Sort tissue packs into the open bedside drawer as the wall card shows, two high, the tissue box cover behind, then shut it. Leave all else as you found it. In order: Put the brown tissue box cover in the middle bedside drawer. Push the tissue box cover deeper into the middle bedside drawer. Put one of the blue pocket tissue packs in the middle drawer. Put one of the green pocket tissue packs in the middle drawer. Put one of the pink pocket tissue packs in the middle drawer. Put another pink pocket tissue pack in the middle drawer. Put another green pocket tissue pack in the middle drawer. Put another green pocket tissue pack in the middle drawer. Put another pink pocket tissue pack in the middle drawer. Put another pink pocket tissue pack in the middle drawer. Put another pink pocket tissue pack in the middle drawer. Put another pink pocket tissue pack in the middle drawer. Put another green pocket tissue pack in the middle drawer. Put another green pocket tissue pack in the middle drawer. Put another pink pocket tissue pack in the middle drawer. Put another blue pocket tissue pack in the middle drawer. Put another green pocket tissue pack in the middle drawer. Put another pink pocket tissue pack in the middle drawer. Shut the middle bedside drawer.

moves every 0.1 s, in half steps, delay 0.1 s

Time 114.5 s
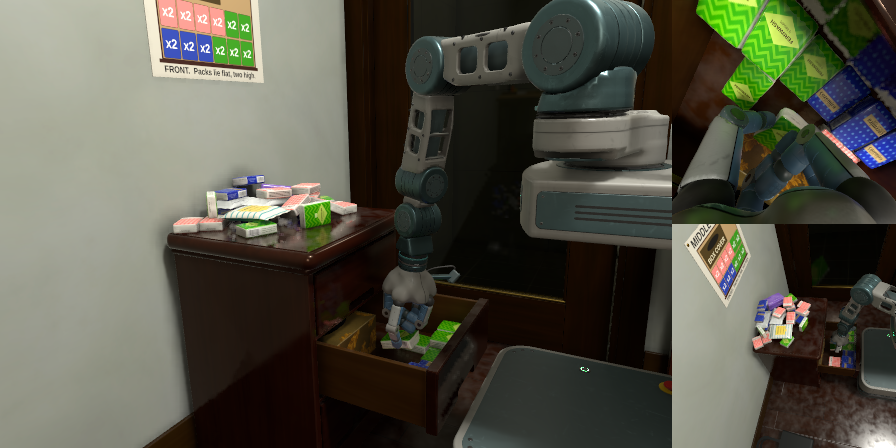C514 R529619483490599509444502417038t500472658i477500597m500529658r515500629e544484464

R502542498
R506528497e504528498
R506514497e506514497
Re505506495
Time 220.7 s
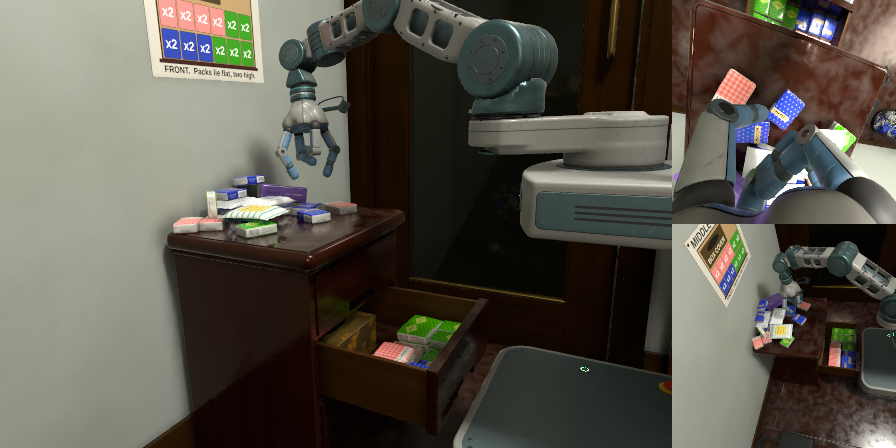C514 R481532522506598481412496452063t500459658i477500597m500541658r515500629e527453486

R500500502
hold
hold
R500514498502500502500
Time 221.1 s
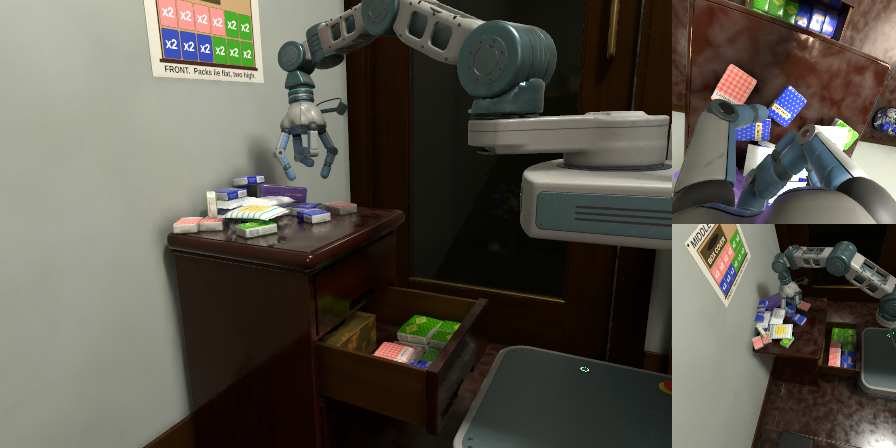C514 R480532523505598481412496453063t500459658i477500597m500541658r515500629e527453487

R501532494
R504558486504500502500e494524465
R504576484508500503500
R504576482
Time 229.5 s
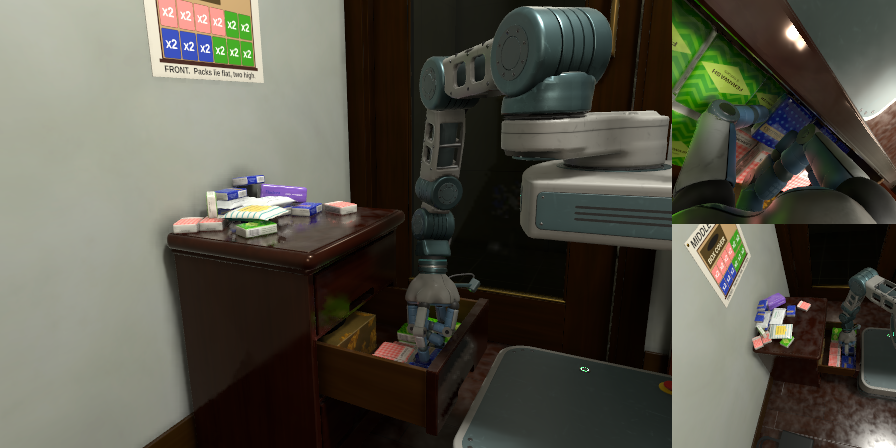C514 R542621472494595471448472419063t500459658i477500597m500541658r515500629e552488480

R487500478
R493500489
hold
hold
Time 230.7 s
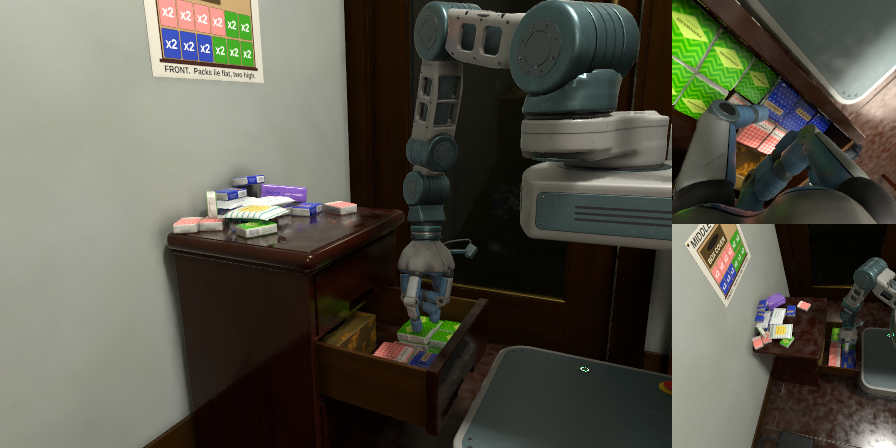C514 R539599468497598481443483420063t500459658i477500597m500541658r515500629e549465467

R482394500504512500500e517410442
R480394500504512500500
R478394497504512498500
R478392499504510498500
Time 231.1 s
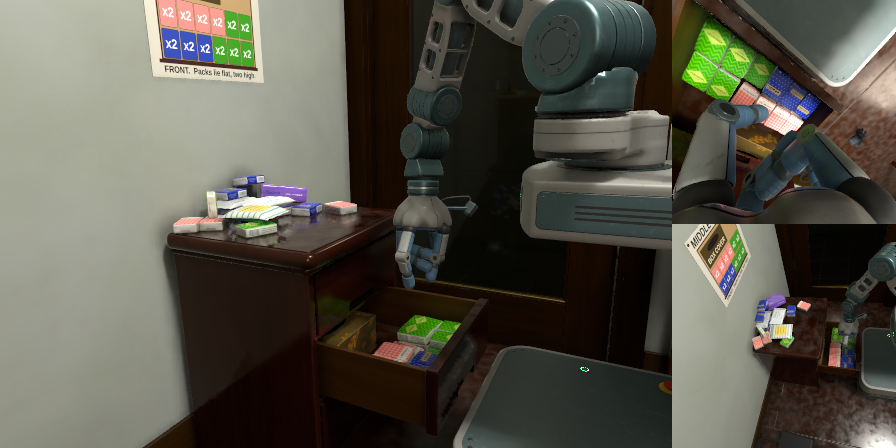C514 R536576468494599486436486425063t500459658i477500597m500541658r515500629e553445454

R476394499506510501500
R472396501506512501500
R459400503506514501500
R449406508506514499500
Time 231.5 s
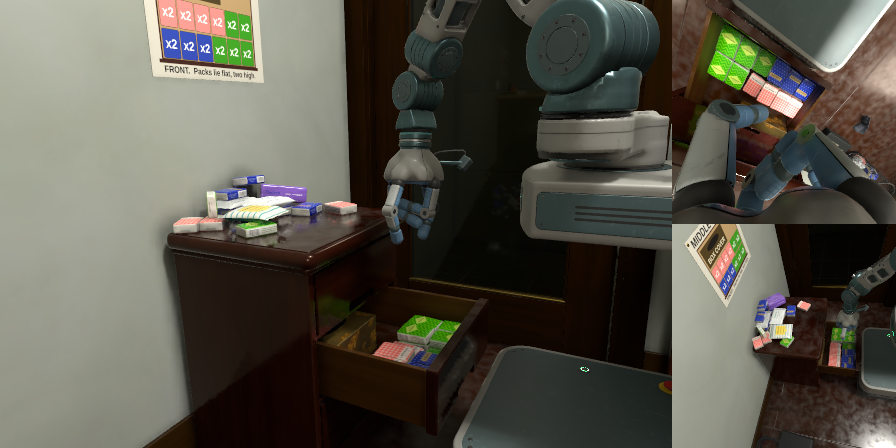C514 R531554468493599492430490430063t500459658i477500597m500541658r515500629e558430439

R434416510506514499500
R422426513506514501500
R409442517506514501500
R401458520506514501500
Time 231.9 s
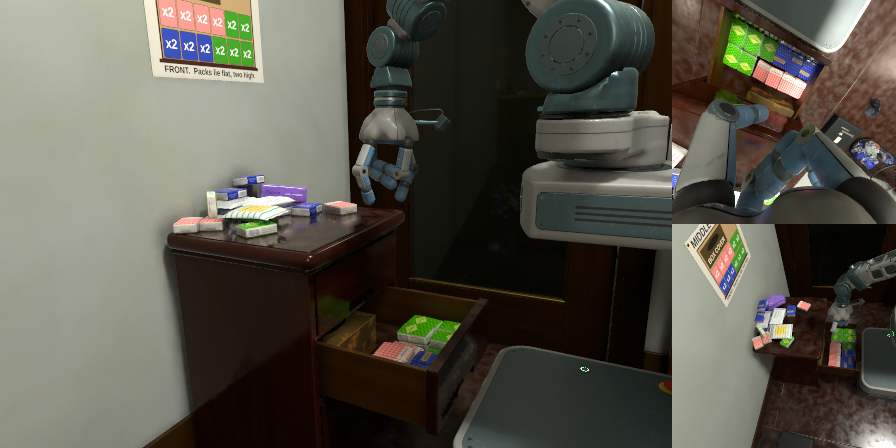C514 R518536470493600498423493437063t500459658i477500597m500541658r515500629e558424430

R397476522506514501500
R394486524508514501500e442530517
R392494523508512501500e437534519
R392498523508510501500e433538520
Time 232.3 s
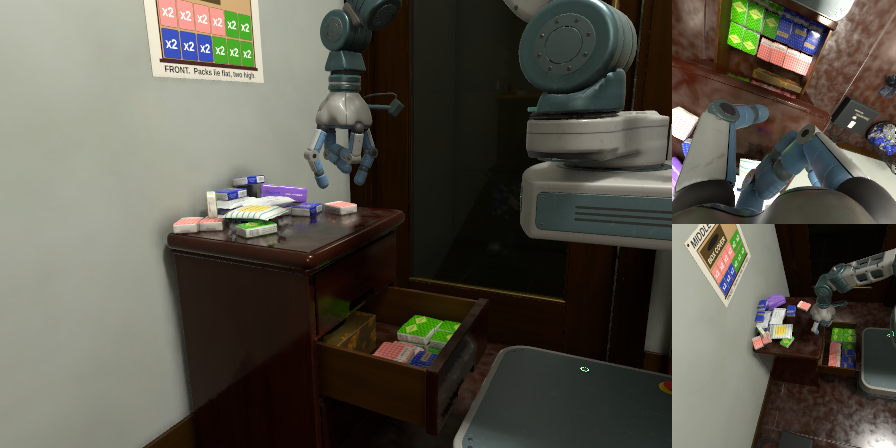C514 R496530475493600504417497445063t500459658i477500597m500541658r515500629e548428432

R394502526508510503500e431540524
R394502524508512503500e431542522
R398504526506510503500e430546528
R406510525506508503500e432548528
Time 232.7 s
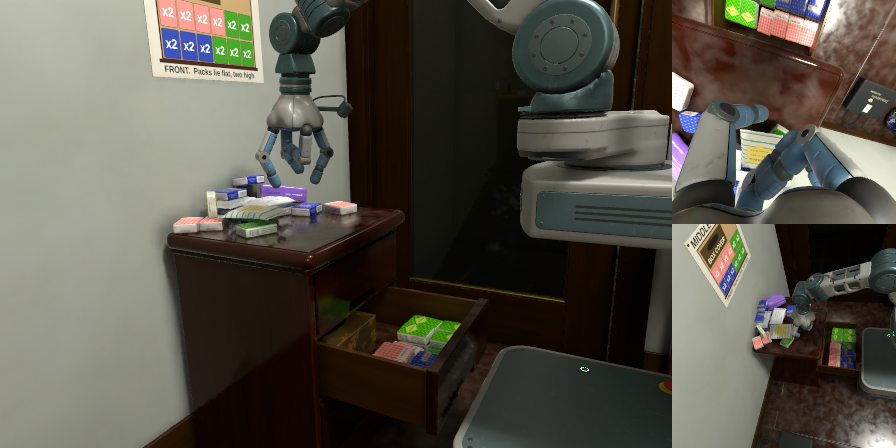C514 R474529480494599509412499452063t500459658i477500597m500541658r515500629e533437437

R431512522504506502500e449540524
R456512515
R481508510
R494504503502500502500
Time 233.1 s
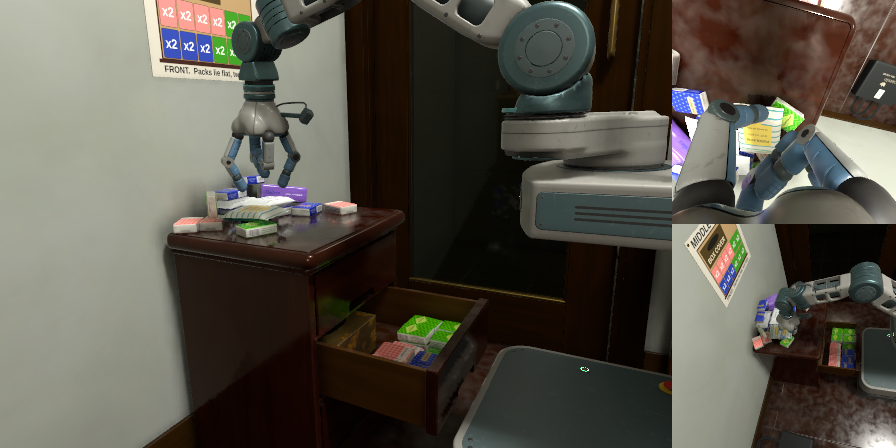C514 R459532485494599512410500456063t500459658i477500597m500541658r515500629e522445442

R500500500
hold
R502500502500500500500
R500500500m500514501
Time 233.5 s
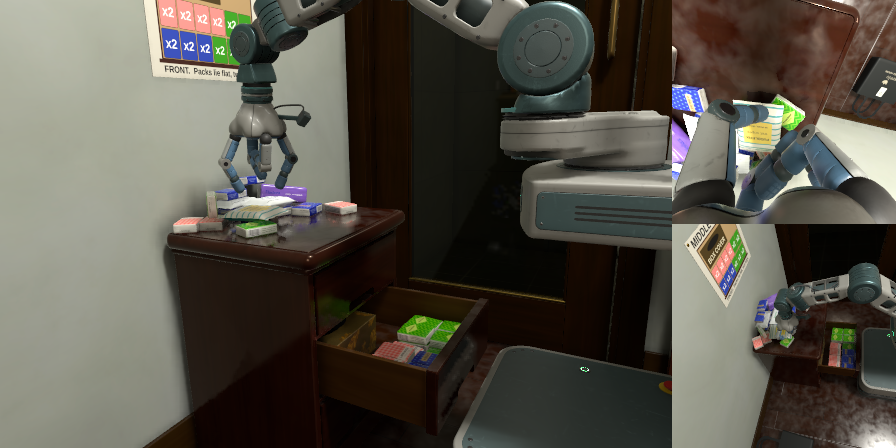C514 R458532485493599512410500456063t500459658i477500597m500541658r515500629e521445442

hold
Rm500513500
Rm500510499
Rm500507499
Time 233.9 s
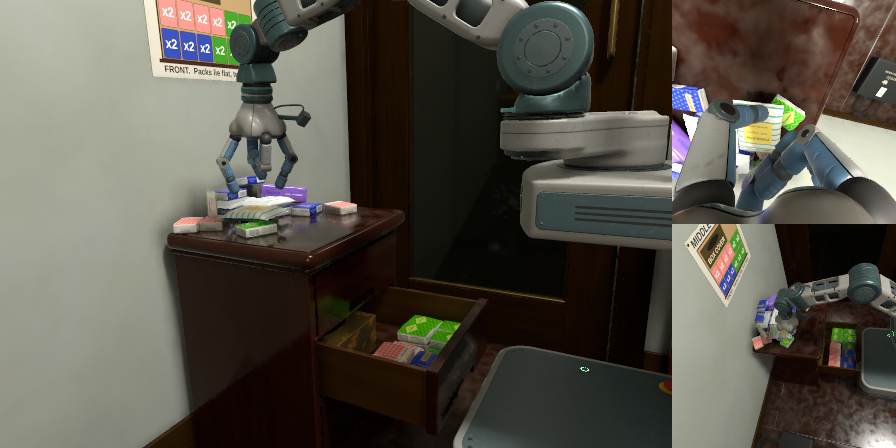C514 R458532485494599512410500456075t500459658i477500597m500553659r515500629e521445442

hold
hold
hold
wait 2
R500514504496500498500
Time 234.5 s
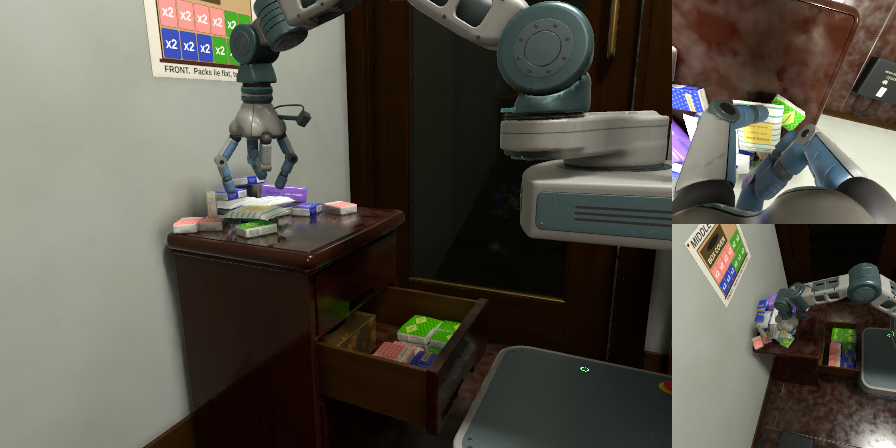C514 R458532485494599512410500456081t500459658i477500597m500560658r515500629e521445442

R499530508493500495500
R496556514487500494500
R494574517483500492500
R496578516487500492500
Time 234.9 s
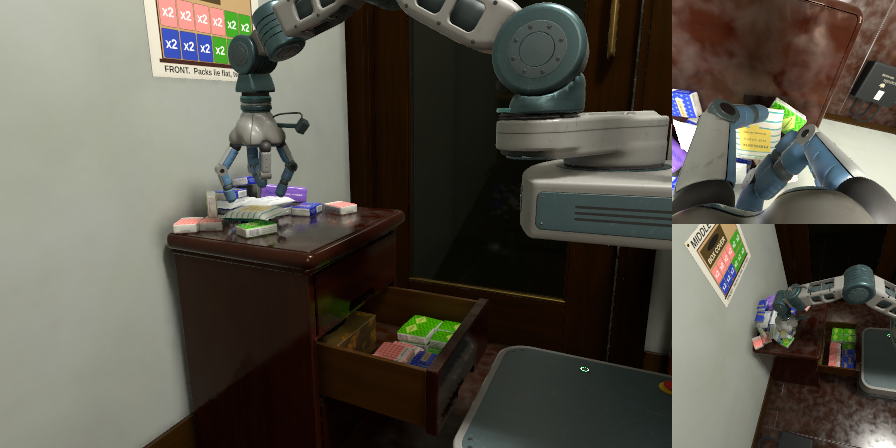C514 R458538486496600507410500456082t500459658i477500597m500560658r515500629e518449447

R497568510492500497500
R500548502496500500500
R500536502
R500518500
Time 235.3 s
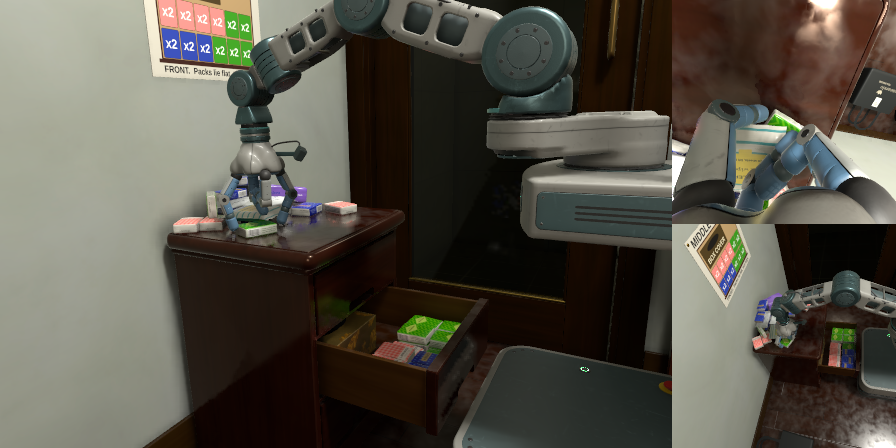C514 R457552488501600500410501456082t500459658i477500597m500560658r515500629e514458454

R500506500500500502500
hold
hold
hold
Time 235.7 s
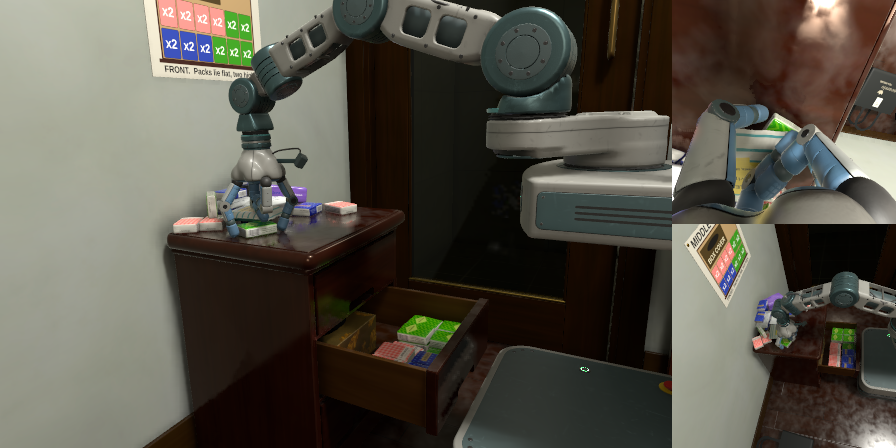C514 R457555488500600500410500456082t500459658i477500597m500560658r515500629e513459455

Rt500514500m500487500
hold
Rm500489500
Rt500505499
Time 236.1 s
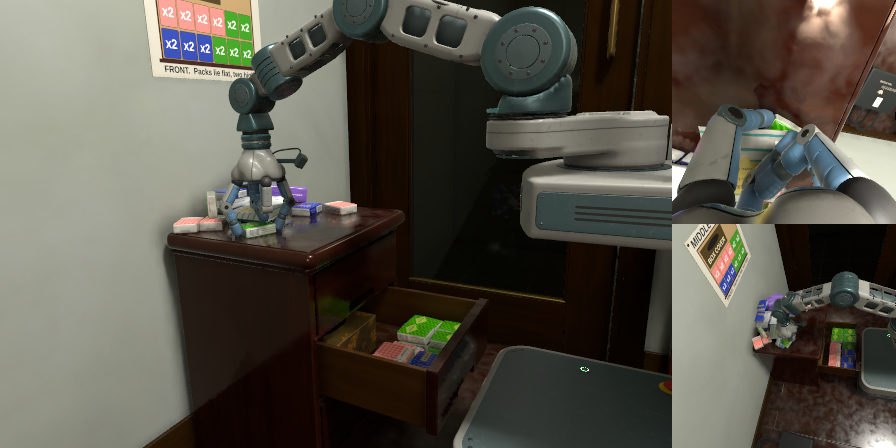C514 R457555488500600500410500456062t500470658i477500597m500551658r515500629e513459455

Rt500503499
hold
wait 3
R497498492e501506490
R494496479
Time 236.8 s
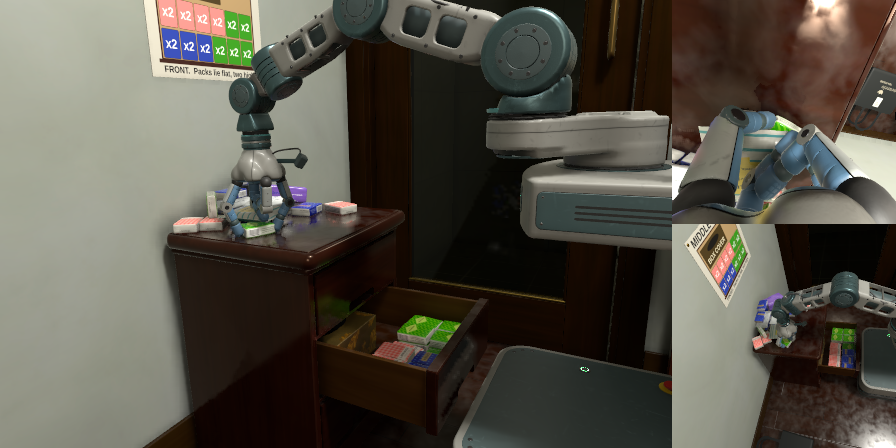C514 R457555488500600500410500456059t500473658i477500597m500550658r515500629e513459455

R490496465
R487498458
R487492456
R491480461
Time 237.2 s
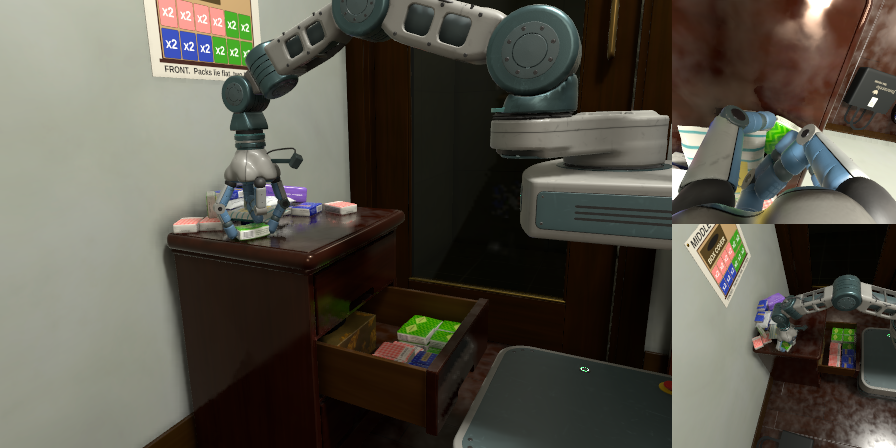C514 R455554481500600500410500456058t500473658i477500597m500550658r515500629e513459451

R501454474
R512434483
R517438490
R517456490
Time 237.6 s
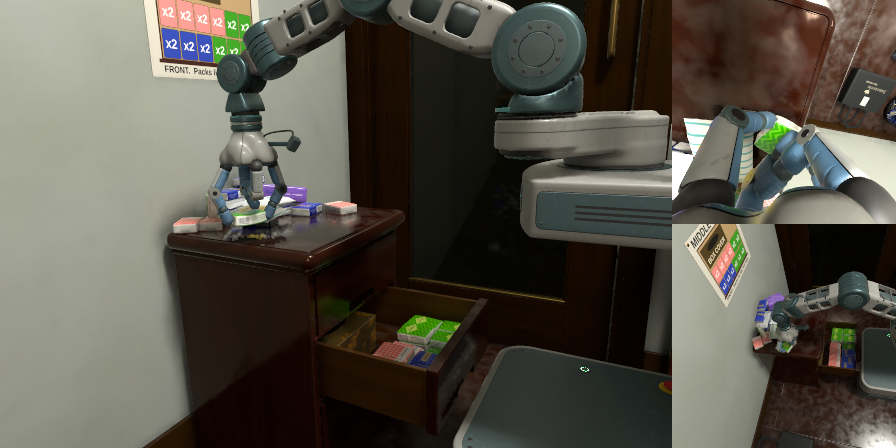C514 R456544476499600500410500456058t500473658i477500597m500550658r515500629e515453446

R511478493
hold
hold
hold
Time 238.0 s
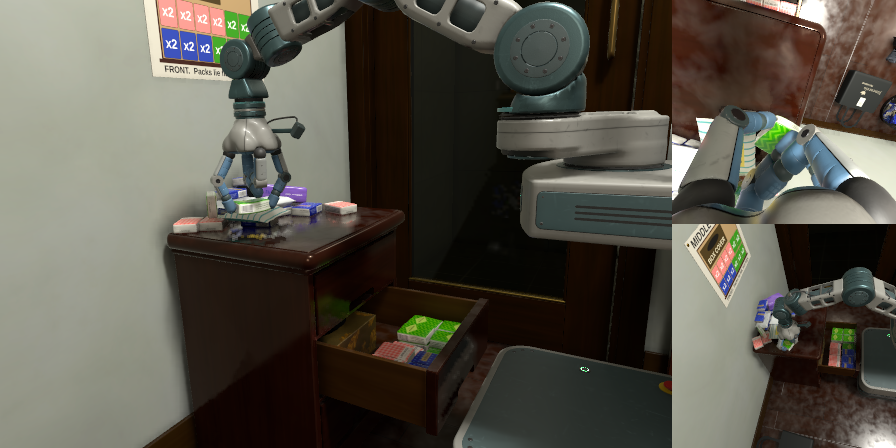C514 R457540475500600500410500456058t500473658i477500597m500550658r515500629e518449444

hold
hold
R516500500500504500500
R536500500500510500500
R567498498500516500500
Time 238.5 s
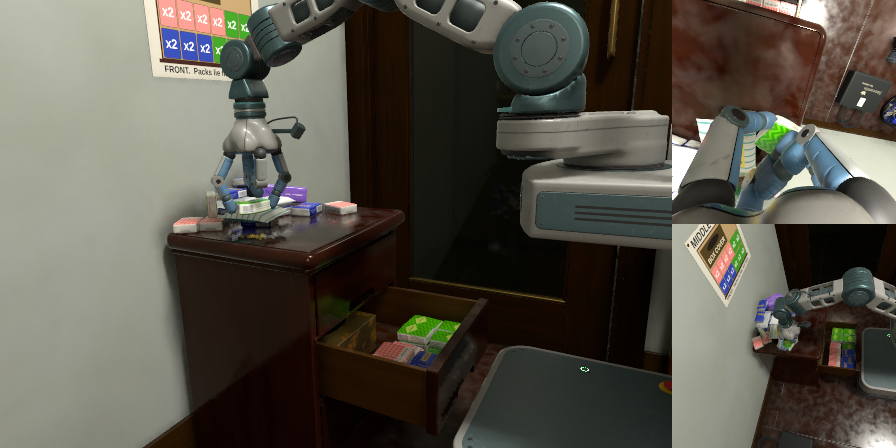C514 R458540475500600500410500457058t500473658i477500597m500550658r515500629e518449444

R593498499500522500500e559462477
R609498499500526500500t500501500
R615500500500528498500
R615500500500528498500
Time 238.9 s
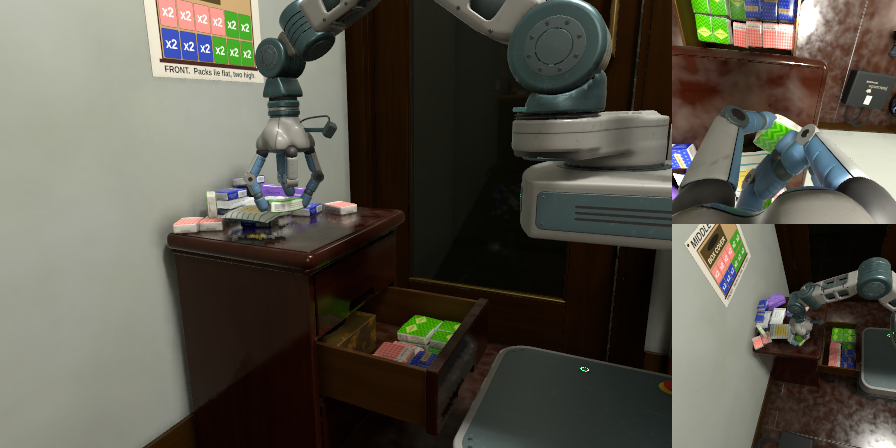C514 R476540474499600500404499471058t500473658i477500597m500550658r515500629e530441439

R615500500500528498500
R615504500500530498500
R613512501498530498500
R610528503498532498500
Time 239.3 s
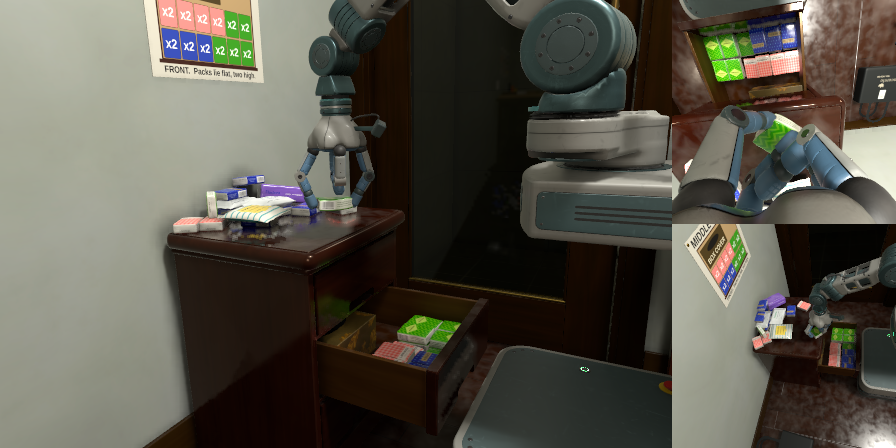C514 R500540474499600501400499492058t500472658i477500597m500550658r515500629e544432436

R604544506500534498500e542498503
R592562509500536498500
R577578511500536498500
R559594515500536498500
